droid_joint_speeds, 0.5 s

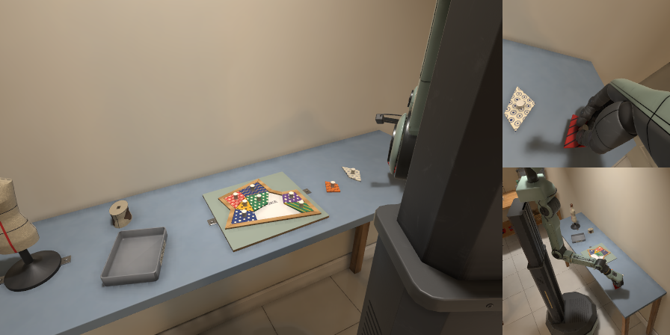R joints 27 -8 98 4 -53 -7, 487 -169 71, 0 -1 -100, 94 -35 1, 5, tips 20 43 149, 31 67 150, 8 67 150, -13 48 77. Torso joints 831. Base. Camera -335 251 552, 86 3 -51, 1 -100 -5

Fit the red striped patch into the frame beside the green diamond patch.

[-0.09, -0.07, 0.10, 0.73, -0.40, -1.37, 0.98, 0.000, 0.000, 0.000, 0.000, 0.000, 0.000, 0.000, 0.000, 0.000, 0.000, 0.000, 0.000, 0.000, 0.000, 0.000, 0.000]
